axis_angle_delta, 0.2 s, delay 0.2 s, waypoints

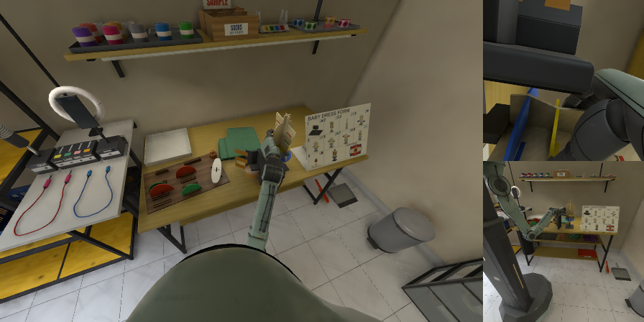R 671 -320 978, 47 -78 -40, 88 41 24, 74, tips 19 2 151, 27 94 149, 5 96 149, -16 132 141. Base. Head -11 48. Camera 108 -15 1543, 66 -13 -74, -19 -98 0

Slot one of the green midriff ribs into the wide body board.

position: -0.1 0.0 0.0; rotation: 0.17 0.45 -0.88 0.7; gripper: 10.4; thumb: 0.1 -1.3 -0.3; index: 0.0 1.9 0.0; middle: 0.0 1.7 0.0; ring: 0.0 0.2 0.0
base: 0.0 0.0 0.1
